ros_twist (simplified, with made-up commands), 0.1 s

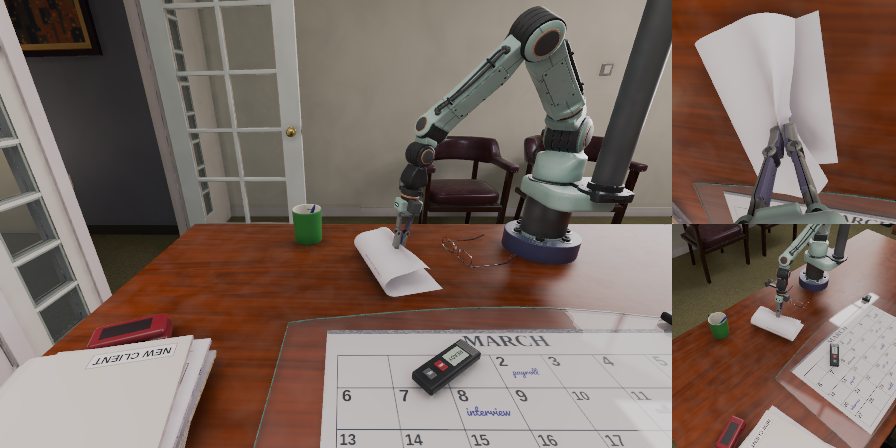R 376 101 68, 16 5 -99, -95 -28 -17, 1. Camera 482 758 397, 6 -92 -40, -100 -5 -2

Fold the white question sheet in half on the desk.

twist: {linear: {x: -0.062, y: -0.019, z: -0.109}, angular: {x: 0.01, y: -0.01, z: -0.02}}
gripper: {position: 0.000}
